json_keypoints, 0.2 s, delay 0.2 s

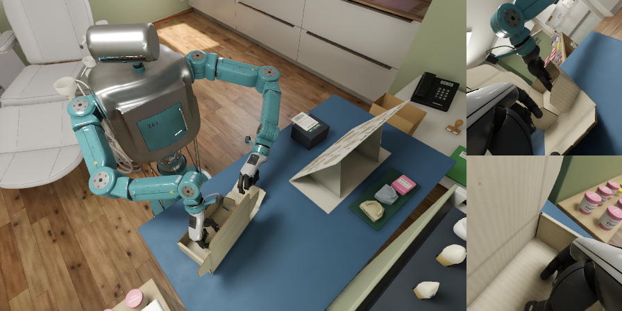R 649 -87 25, 18 39 -90, 40 -86 -30, 22, tips 15 22 124, 15 75 125, 6 43 75. L 584 117 49, 29 -27 -92, -31 88 -36, 37, tips 14 -12 113, 15 -83 115, 6 -44 75. Base. Camera 1011 -197 898, -54 33 -77, 58 81 -6
{"right": {"points": [627.7, -134.8, 133.3, 640.7, -69.1, 31.5, 657.7, -105.7, 18.9], "thumb": [14.9, 21.8, 124.5], "index": [14.9, 74.9, 125.0], "middle": [6.0, 43.3, 74.6]}, "left": {"points": [549.3, 149.8, 159.2, 575.3, 142.5, 38.9, 593.1, 92.3, 59.3], "thumb": [14.3, -11.5, 112.6], "index": [15.0, -83.3, 115.0], "middle": [6.2, -43.7, 74.6]}, "base": [0.0, 0.0, 0.000]}

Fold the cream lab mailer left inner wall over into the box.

{"right": {"points": [628.7, -134.8, 117.8, 638.4, -66.4, 17.2, 656.0, -104.4, 2.8], "thumb": [15.0, 21.9, 124.5], "index": [13.0, 78.6, 127.0], "middle": [6.0, 43.2, 74.7]}, "left": {"points": [555.3, 134.7, 167.6, 583.5, 120.3, 49.8, 597.2, 81.4, 66.1], "thumb": [15.8, -15.8, 113.1], "index": [14.7, -83.7, 115.6], "middle": [6.2, -43.9, 74.1]}}
